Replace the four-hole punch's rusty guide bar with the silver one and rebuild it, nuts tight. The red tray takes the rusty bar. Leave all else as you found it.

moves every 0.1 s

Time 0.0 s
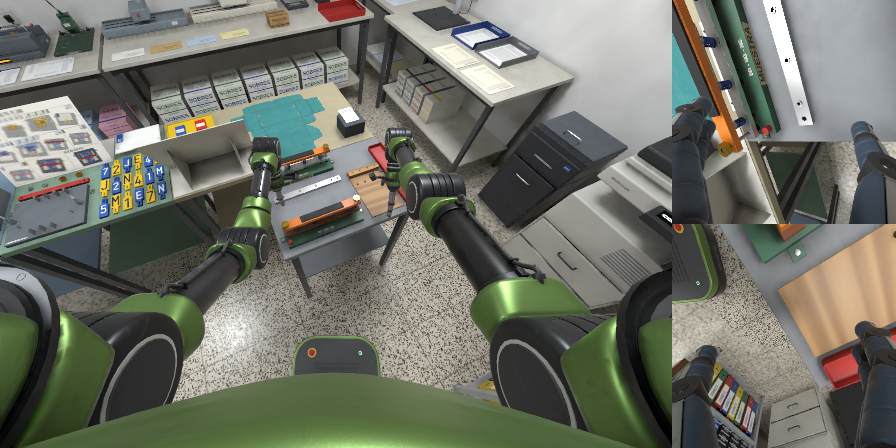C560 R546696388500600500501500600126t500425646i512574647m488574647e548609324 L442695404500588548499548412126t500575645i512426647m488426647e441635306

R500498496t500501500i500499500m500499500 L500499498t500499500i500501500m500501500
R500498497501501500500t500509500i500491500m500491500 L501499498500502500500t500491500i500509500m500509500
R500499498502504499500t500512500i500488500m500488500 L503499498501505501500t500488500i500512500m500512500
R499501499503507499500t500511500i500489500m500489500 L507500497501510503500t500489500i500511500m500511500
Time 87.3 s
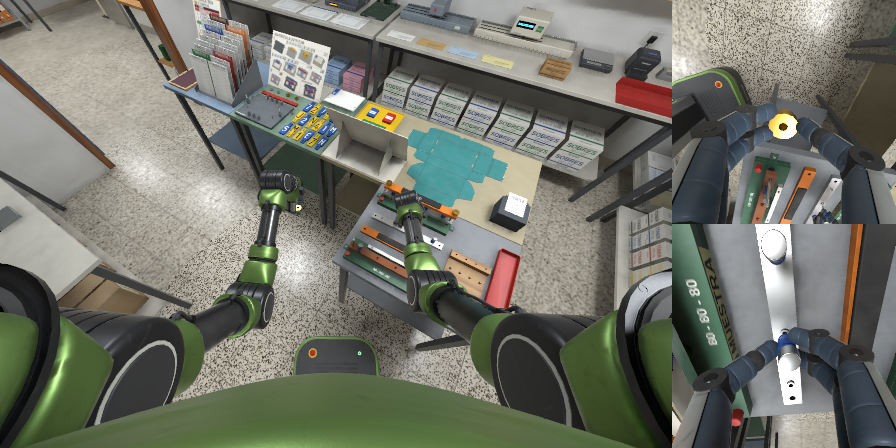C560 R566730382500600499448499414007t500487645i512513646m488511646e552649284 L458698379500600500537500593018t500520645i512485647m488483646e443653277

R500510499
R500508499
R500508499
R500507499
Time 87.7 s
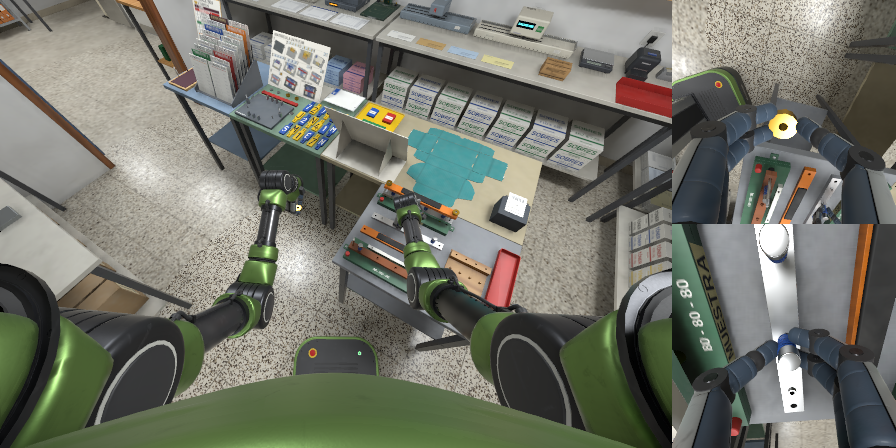C560 R566733382500600499448499414007t500487645i512513646m488511646e553648286 L458698379500600500537500593018t500520645i512485647m488483646e443652277

R500507498
R500504499
hold
R499500499
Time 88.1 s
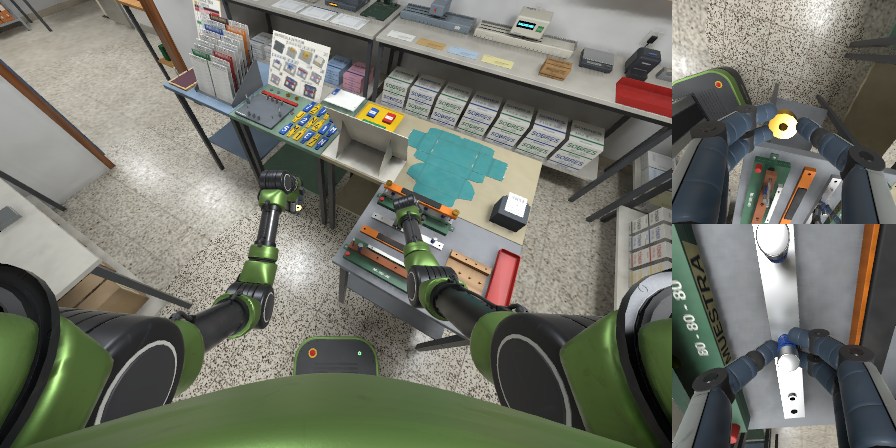C560 R566735382500600499448499414007t500487645i512513646m488511646e553648286 L458698379500600500537500593018t500520645i512485647m488483646e443653277

hold
hold
hold
R500499499t500504499i500496499m500497499
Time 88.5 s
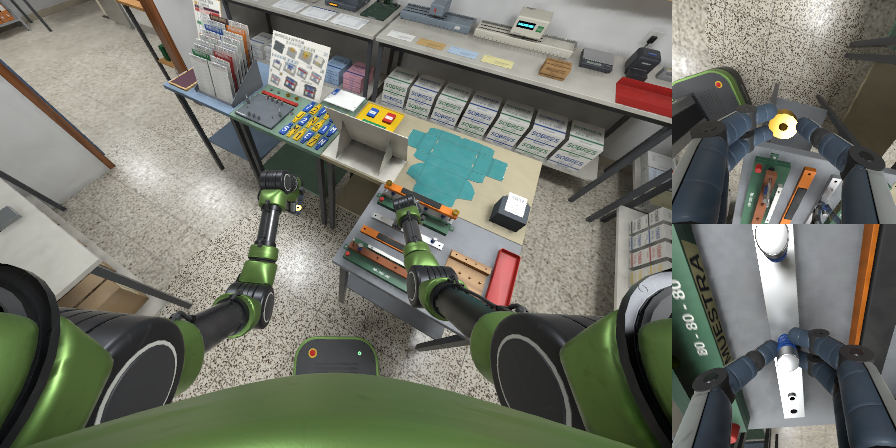C560 R566735382500600499448499414007t500487645i512513646m488511646e553648287 L458698379500600500537500593018t500520645i512485647m488483646e443653277

R500498499t500501500i500500501m500500501
R500497499t500499500i500502500m500502500
R500495499t500497500i500503500m500503500
R500487498t500496499i500504499m500504499
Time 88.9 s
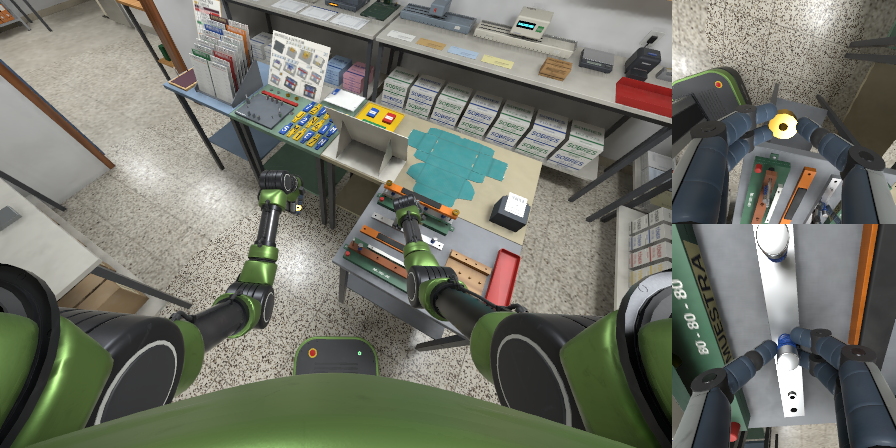C560 R566734382500600499448499414012t500485646i512515647m488513647e553648286 L458698379500600500537500593018t500520645i512485647m488483646e443652277

R499476498t500492500i500507500m500508500
R494463495t500494500m500507500
R487454489i500504500
R474455480
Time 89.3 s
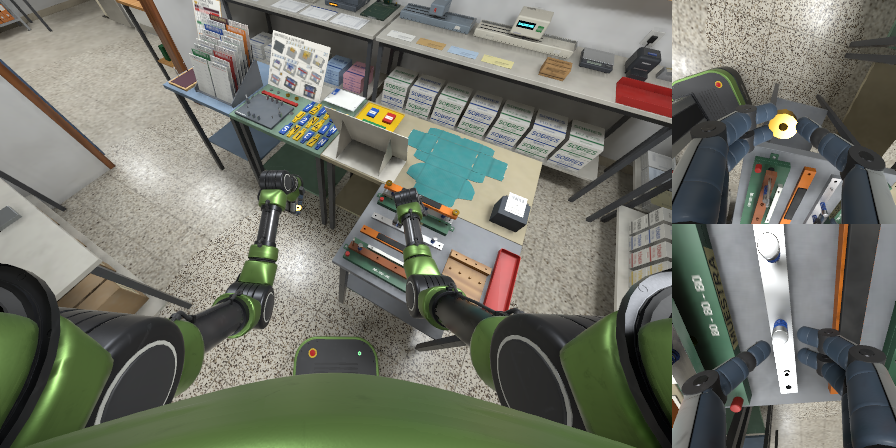C560 R563723380500600500448500414025t500478645i512521647m488520647e552650281 L458698379500600500537500593018t500520645i512485647m488483646e443652277

R461462471
R451468464
R446472461
R444473460
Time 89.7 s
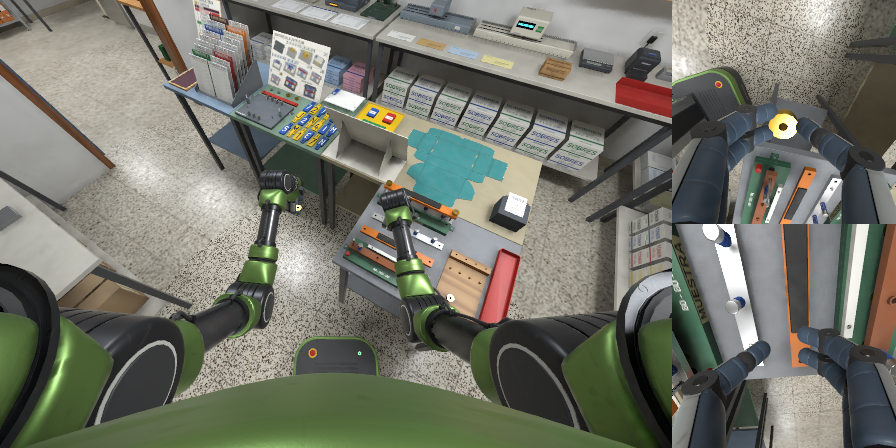C560 R548712370500600500448500414026t500478645i512521647m488521647e548655270 L458698379500600500537500593018t500520645i512485647m488483646e443653277

R444474459
R444474459
R445476460
R449483463
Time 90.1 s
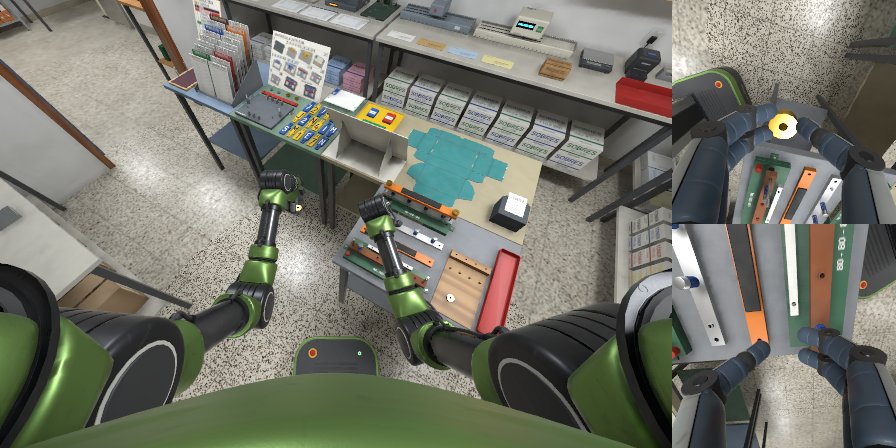C560 R530704357500600500448500414026t500478645i512521647m488521647e546657260 L458698379500600500537500593018t500520645i512485647m488483646e443652277

R456495468
R469517477
R482537487
R493550494
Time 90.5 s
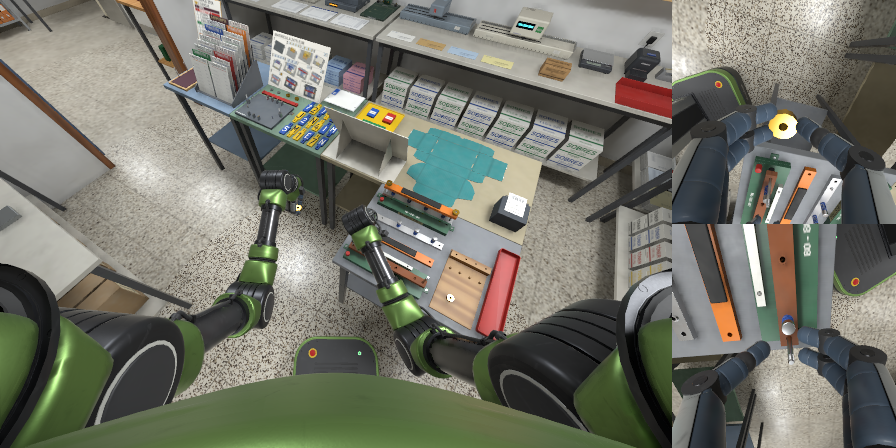C560 R521710351500600499448500414026t500478645i512521647m488521647e545658256 L458698380500600500537500593018t500520645i512485647m488483646e444652278

R498553497
R500545498
R500533498
R500519498
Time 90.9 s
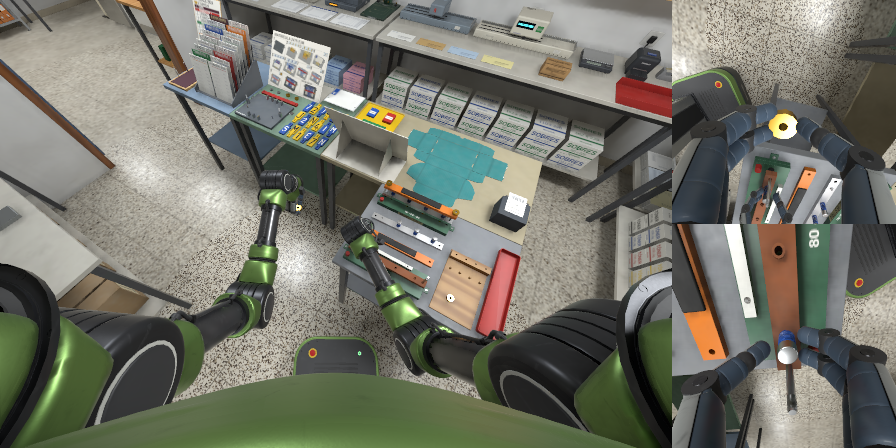C560 R520724350500600499448499414026t500478645i512521647m488521647e544658256 L458698379500600500537500593018t500520645i512485647m488483646e443652277

hold
R500503499
hold
hold
hold
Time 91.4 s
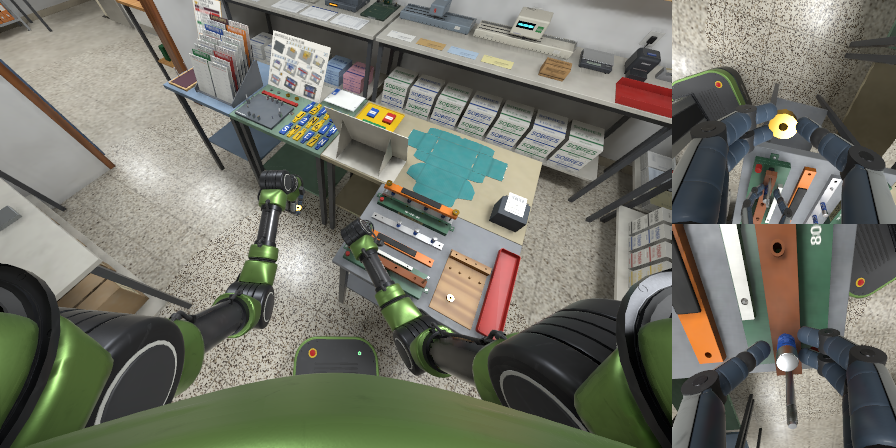C560 R520726350500600499448499414026t500478645i512521647m488521647e544658257 L458698379500600500537500593018t500520645i512485647m488483646e443652277

hold
Rt500504500i500496500m500496500
Rt500505500i500495500m500495500
R501499498m500495500
Rt500505500i500495500m500495500
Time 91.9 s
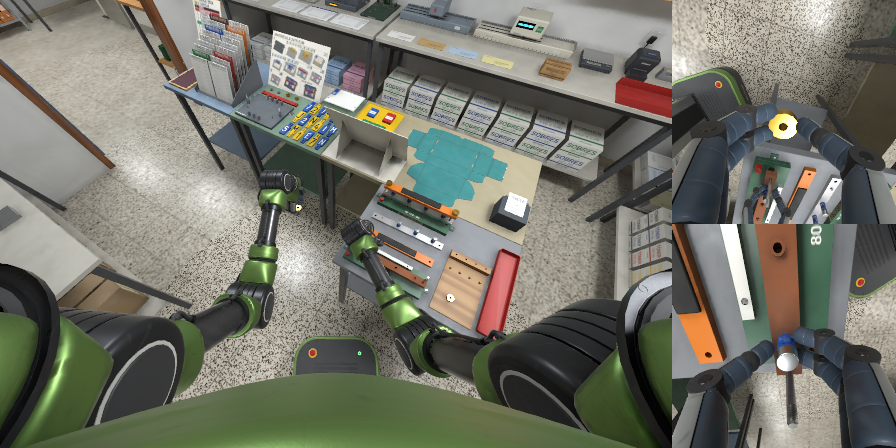C560 R520726350500600499448499414017t500483645i512517647m488516647e544658256 L458698379500600500537500593018t500520645i512485647m488483646e443652277

Rt500505500i500495500m500495500
Rt500505500i500495500m500495500
Rt500505500i500495500m500495500
Rt500501499i500499499m500499499
Rt500504498i500497498m500497498
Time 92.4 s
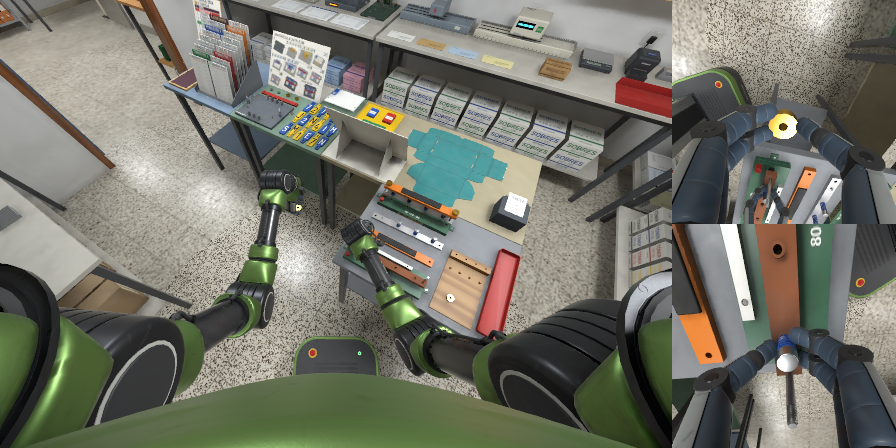C560 R520726350500600499448499414010t500486646i512513647m488513647e545658256 L458698379500600500537500593018t500520645i512485647m488483646e443652277

Rt500507496i500495497m500494497
R500498499t500509496i500493497
R500491499t500508497i500494498m500494498
R500482499
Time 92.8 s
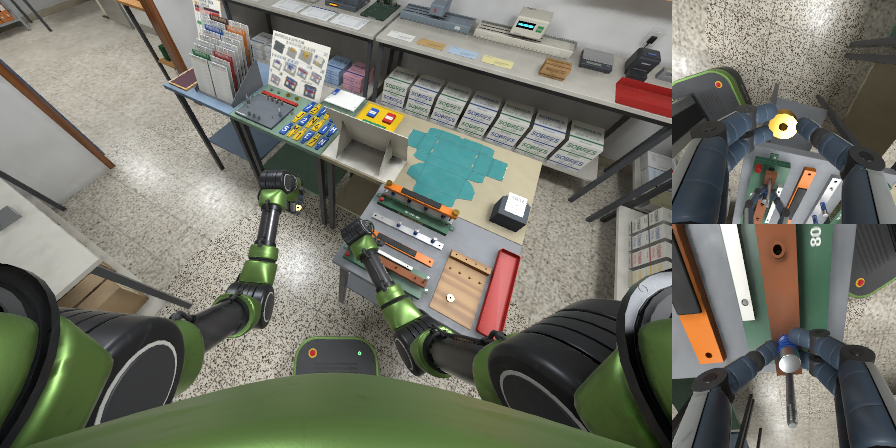C560 R520725350500600499448499414008t500488645i512513646m488512646e545658256 L458698379500600500537500593018t500520645i512485647m488483646e443652277

R501472500m500493498
R503468503
R510472513
R517481525
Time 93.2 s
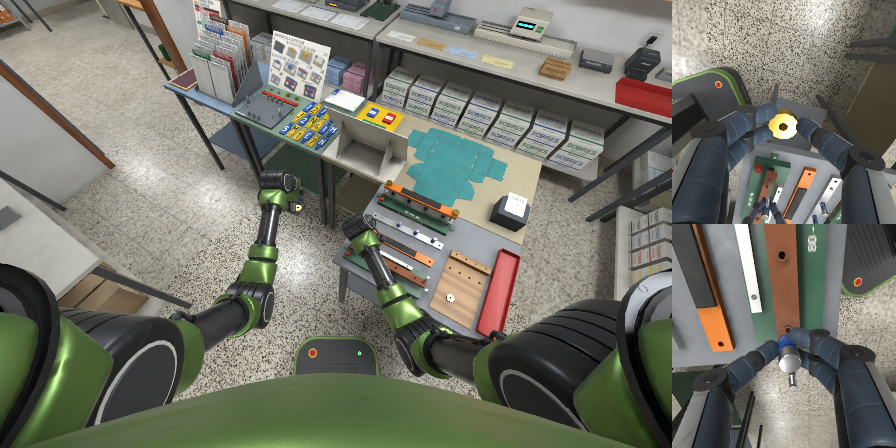C560 R521716352500600499448499414008t500488645i512513646m488512647e545658256 L458698379500600500537500593018t500520645i512485647m488483646e443652278

R525494536
R529504544
R533511547
R534514549
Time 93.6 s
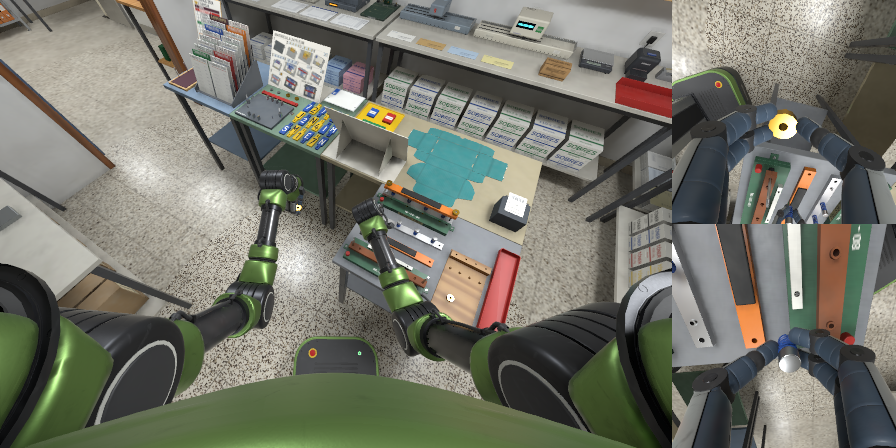C560 R530716364500600499448499414008t500488645i512513646m488512647e544656267 L458698379500600500537500593018t500520645i512485647m488483646e443652277

R534515549
R534515549
R533514548
R532514545
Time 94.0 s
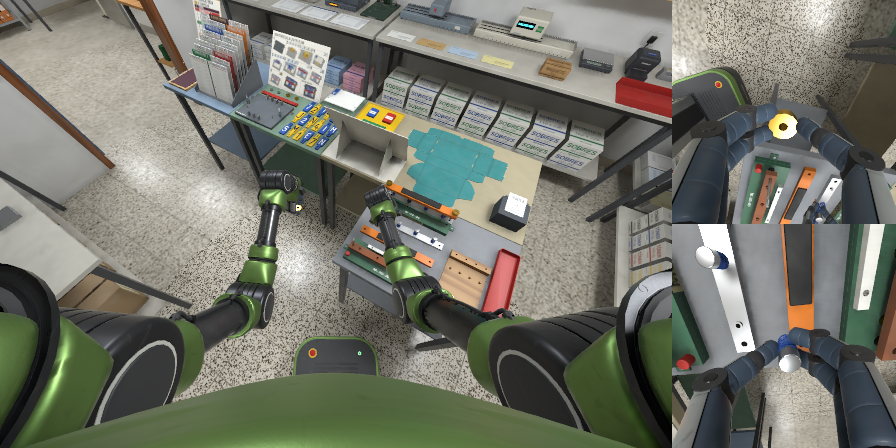C560 R541722381500600498448498414008t500488645i512513646m488512647e544650282 L458698379500600500537500593018t500520645i512485647m488483646e443653277

R526511538
R520508528
R512504516
hold
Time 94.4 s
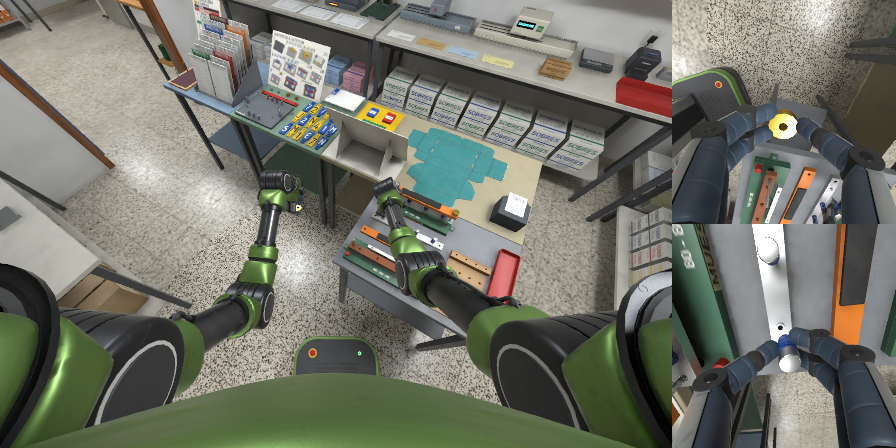C560 R548725391500600499448499414008t500488645i512513646m488512647e546643294 L458698379500600500537500593018t500520645i512485647m488483646e443653277

R502499501
hold
hold
hold
